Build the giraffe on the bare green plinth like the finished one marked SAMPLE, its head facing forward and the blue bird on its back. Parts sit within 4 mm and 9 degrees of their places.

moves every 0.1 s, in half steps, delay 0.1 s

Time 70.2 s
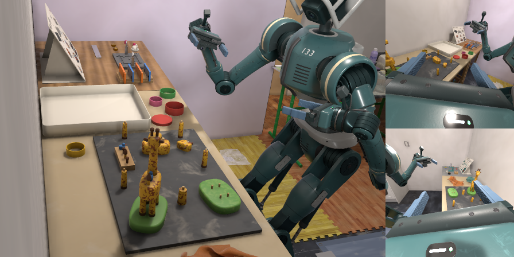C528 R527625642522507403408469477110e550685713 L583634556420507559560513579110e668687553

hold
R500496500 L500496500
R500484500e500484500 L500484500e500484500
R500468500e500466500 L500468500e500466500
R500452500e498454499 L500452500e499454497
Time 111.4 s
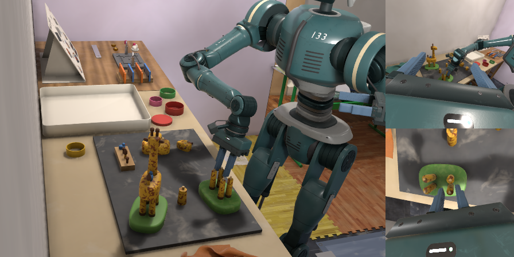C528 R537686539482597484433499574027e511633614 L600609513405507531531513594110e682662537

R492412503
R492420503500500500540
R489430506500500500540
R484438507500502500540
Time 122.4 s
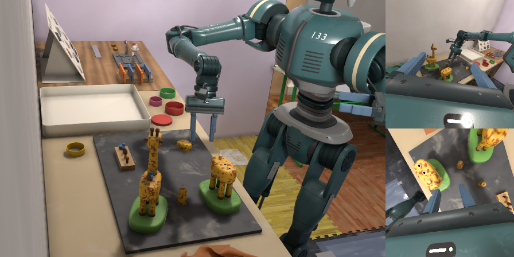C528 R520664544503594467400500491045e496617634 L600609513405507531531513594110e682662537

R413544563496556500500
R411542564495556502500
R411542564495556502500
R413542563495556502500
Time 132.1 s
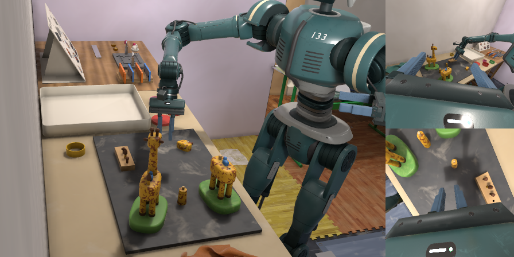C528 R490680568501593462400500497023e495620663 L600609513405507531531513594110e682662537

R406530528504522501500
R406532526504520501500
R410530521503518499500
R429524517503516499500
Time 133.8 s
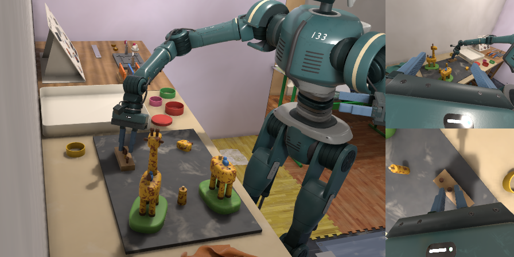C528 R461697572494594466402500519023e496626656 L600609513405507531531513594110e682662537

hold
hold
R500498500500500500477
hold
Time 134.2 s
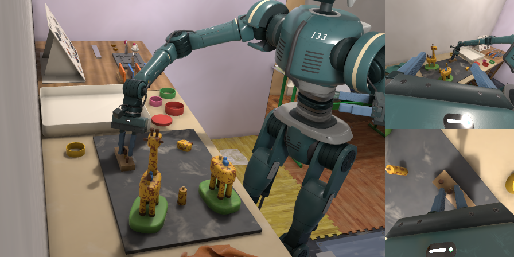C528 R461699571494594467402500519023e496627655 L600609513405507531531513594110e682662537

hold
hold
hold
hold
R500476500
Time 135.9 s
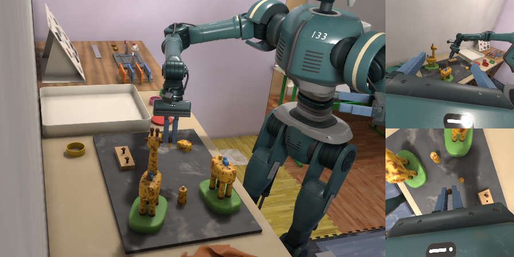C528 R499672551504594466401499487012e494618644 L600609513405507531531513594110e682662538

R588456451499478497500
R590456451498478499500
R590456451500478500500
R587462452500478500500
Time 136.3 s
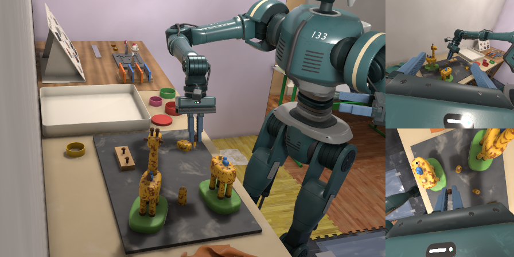C528 R518663540510594467404500471012e496615632 L600609513405507531531513594110e682662538

R580468454500480500500
R568488462500482500500
R555504470500486500500
R535522482
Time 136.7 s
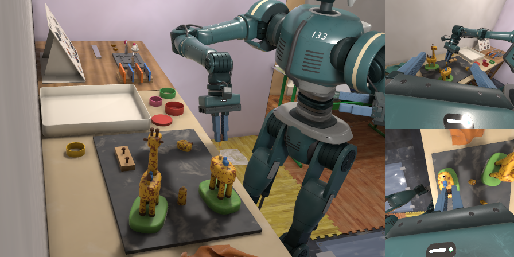C528 R535656531514594469409500458012e501612619 L600609513405507531531513594110e682662538

R516528491
R505520498
hold
R500502500
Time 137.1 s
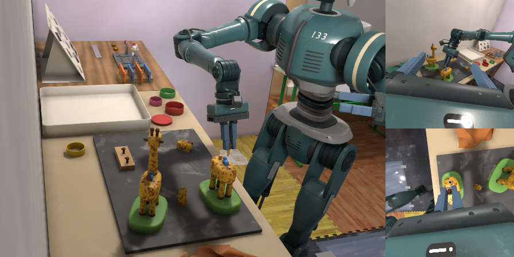C528 R539661529515594470411500455012e503615615 L600609513405507531531513594110e682662538

hold
R501502498
R504512491
R509524482
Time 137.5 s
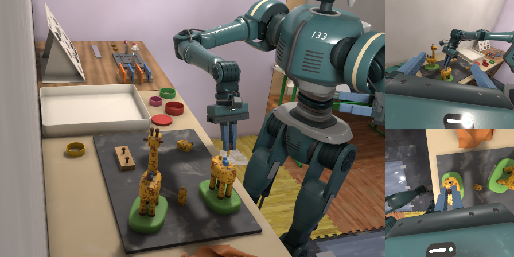C528 R540661529515594470411500455012e503615615 L600609513405507531531513594110e682662538

R510528480499500502500
R506524485
R503518493
R501512498
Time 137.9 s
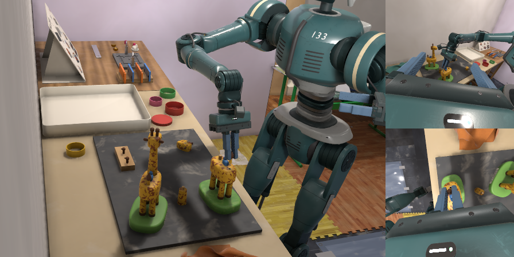C528 R541667525514594469411499455012e506617612 L600609513405507531531513594110e682662538

R500510500
R498512499
R498518499
R500520500
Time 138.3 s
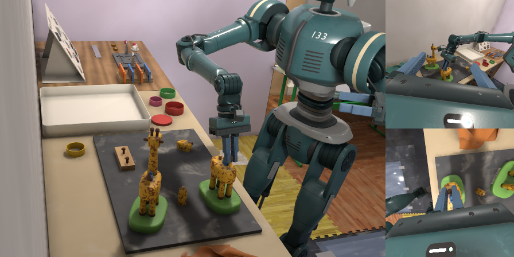C528 R541669525515594469411499455012e506618612 L600609513405507531531513594110e682662538

hold
R500504500
hold
hold
R500502500500500500510
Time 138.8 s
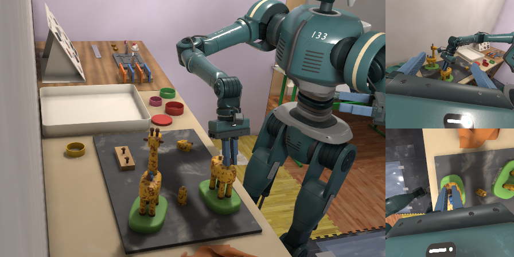C528 R541671525515594469411499455012e506619612 L600609513405507531531513594110e682662538

hold
hold
hold
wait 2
R500478500
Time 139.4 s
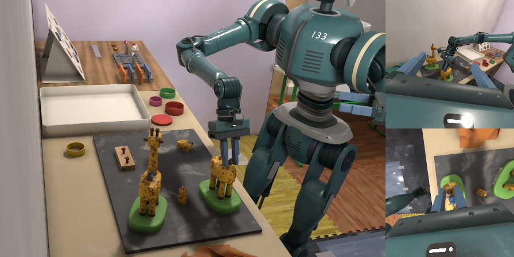C528 R541671525514594469411499455022e506620612 L600609513405507531531513594110e682662538

R497456501
R491440501
R482442502
R469456503500508500500
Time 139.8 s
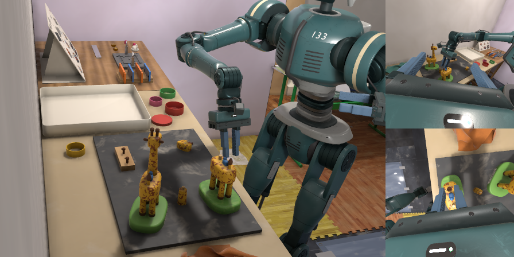C528 R540662525514594469411499455022e505616612 L600609513405507531531513594110e682662538

R457478505501516498522
R443502508501522498500
R431524507500526500500
R422546508500528500500
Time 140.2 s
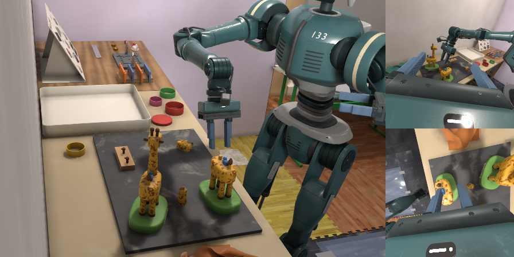C528 R532658526512594468407500464037e503613615 L600609513405507531531513594110e682662538

R421558510500528500500
R427568510500530500500
R437574508500526500500
R455580506500516500500
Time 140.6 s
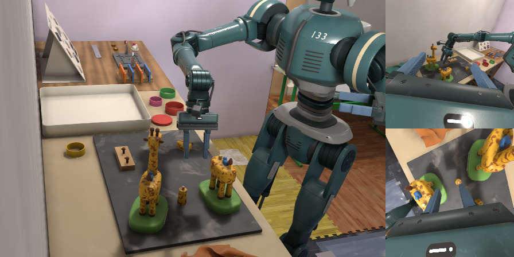C528 R515672528505594466401500486044e501618620 L600609513405507531531513594110e682662538

R468580505
R484564502
R493546502
R500524500
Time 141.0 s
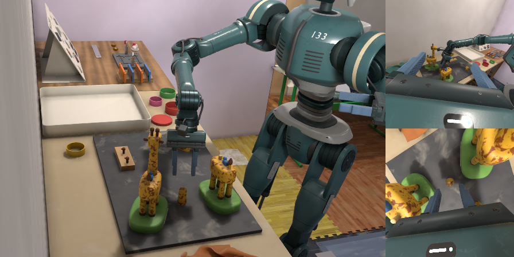C528 R509686528503594466400500491044e503625622 L600609513405507531531513594110e682662538

hold
hold
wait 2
R501516492
R502532484
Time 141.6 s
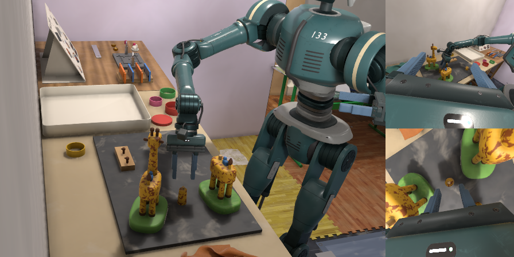C528 R509688528503594466400500491044e503626622 L600609513405507531531513594110e682662538

R503544482
R500542483
R503536488
R502526490
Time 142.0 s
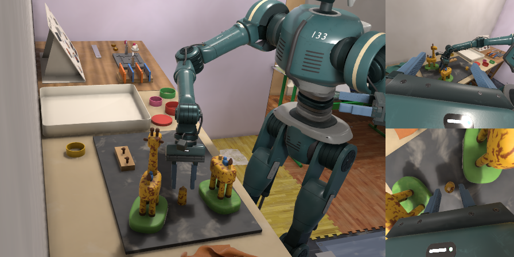C528 R509696525503594466400500491044e507630618 L600609513405507531531513594110e682662538

R500514496
hold
R500500500
R500500500500500500460
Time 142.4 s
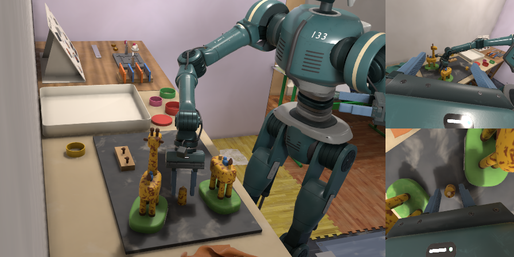C528 R509700524503594466400500491044e509631616 L600609513405507531531513594110e682662538

R500500500500500500460
R500500500500500500462
hold
hold
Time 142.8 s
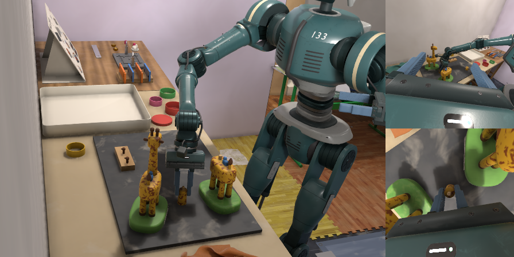C528 R509700524503594466400500491024e509631616 L600609513405507531531513594110e682662538

hold
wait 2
R500474500
R502446501
R509418506
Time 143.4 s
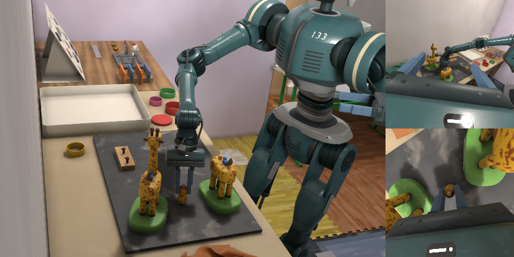C528 R509698524503594466400500491023e508631616 L600609513405507531531513594110e682662538

R516408513
R526402521500498500500
R538406530501494498500
R550414537501492498500
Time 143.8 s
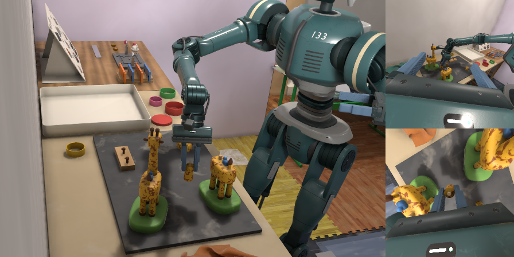C528 R514677527503594466401499490023e503622620 L600609513405507531531513594110e682662538

R559420542501490498500e478460528
R564428546500490500500
R563436548500490500500
R554458543503492499500
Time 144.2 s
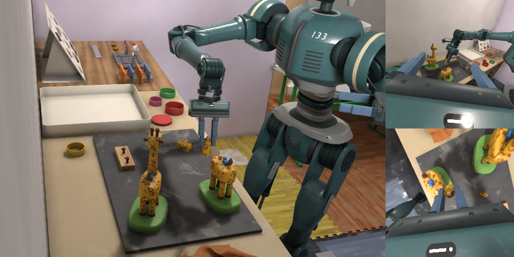C528 R525661536505594466401499483023e498614626 L600609513405507531531513594110e682662538

R544482535503494499500
R530508522501496498500
R515522510
R505520504
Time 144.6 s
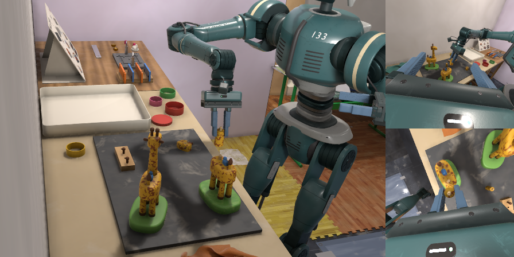C528 R533659543507594466402500479023e497613629 L600609513405507531531513594110e682662538

hold
hold
hold
R504500484499500502500
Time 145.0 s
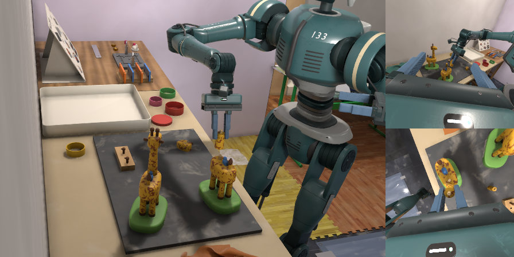C528 R534661543507594466402500479023e497614629 L600609513405507531531513594110e682662538

R507502471
R508506469
R504508478499500502500
R500510489
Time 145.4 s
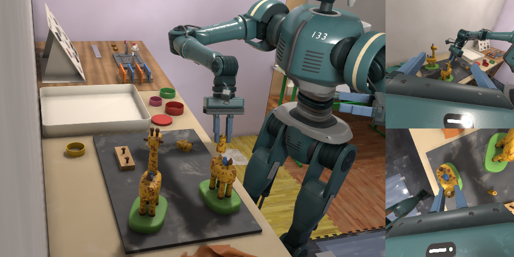C528 R535661539507594466402500479023e499614625 L600609513405507531531513594110e682662538

R500510496
R500510500
R500512500
R500514500
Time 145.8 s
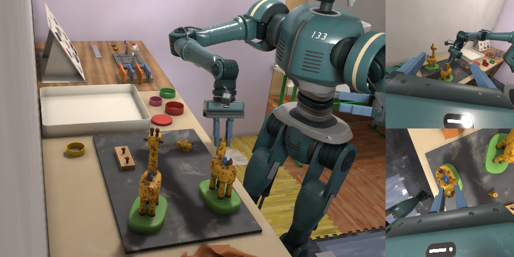C528 R535663537506594466402499479023e499615624 L600609513405507531531513594110e682662538

R500516500
R500516500
R500516500
hold
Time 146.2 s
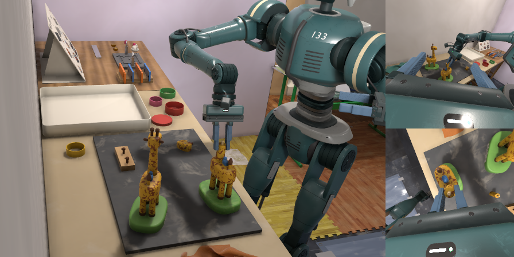C528 R535667537506594466402499479023e499617624 L600609513405507531531513594110e682662538

hold
hold
R500502500500500500512
hold
hold
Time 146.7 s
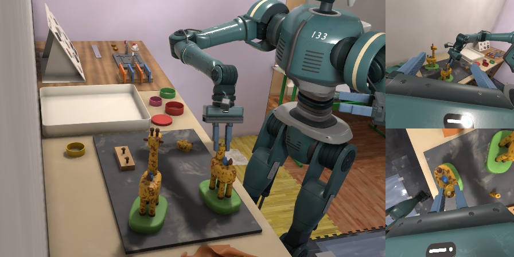C528 R535667537506594466402499479023e500617624 L600609513405507531531513594110e682662538

hold
hold
hold
R500476500
R499450502
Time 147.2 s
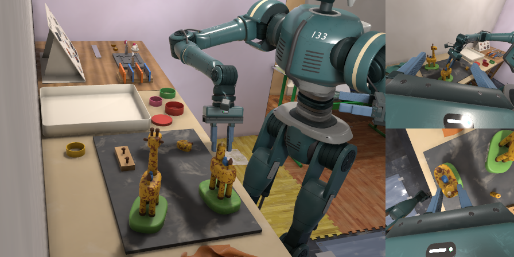C528 R535667537506594466402499479035e500618624 L600609513405507531531513594110e682662538

R496430505
R494428509
R490436513
R485452518501504498505
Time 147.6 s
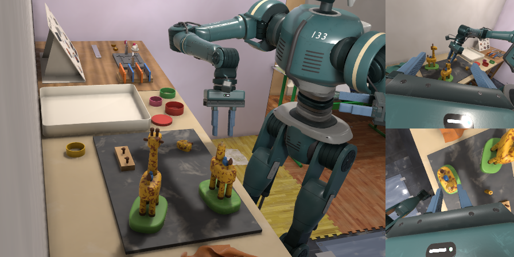C528 R534653538506594466402499479035e498611624 L600609513405507531531513594110e682662538

R476476529501514498500
R467498541500522500500
R454530551502526501500
R445558554502528501500
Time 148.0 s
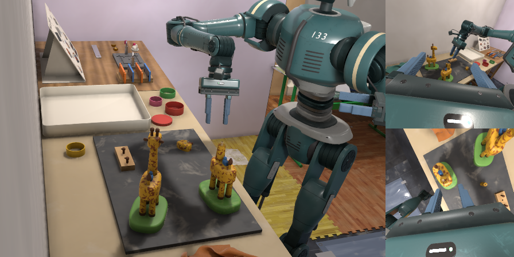C528 R529649544503594465401499488040e496609630 L600609513405507531531513594110e682662538

R430580548500528500500
R422588536500526500500
R422584523500528500500
R431574512500528500500e502524522
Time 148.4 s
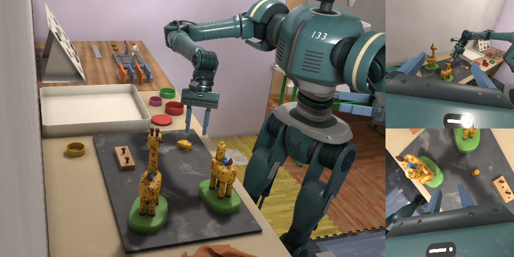C528 R514666554496594466401499510040e494615644 L600609513405507531531513594110e682662538

R435566502500528500500
R432562497500526500500
R431564495500526500500
R432562493500524500500
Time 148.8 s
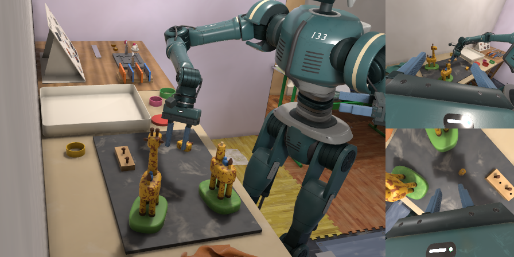C528 R501678554490594467404500527040e495621646 L600609513405507531531513594110e682662537

R445550492500520500500
R462534492499514502500
R481518495
hold
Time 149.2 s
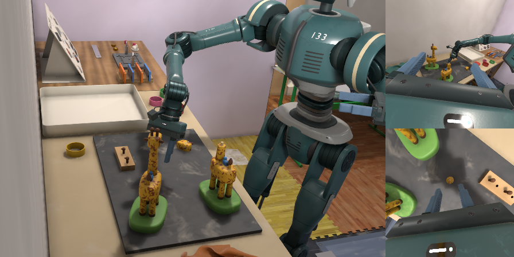C528 R489690552486594469409500542040e496625644 L600609513405507531531513594110e682662537

hold
hold
R495516490
R492532482
R493544480
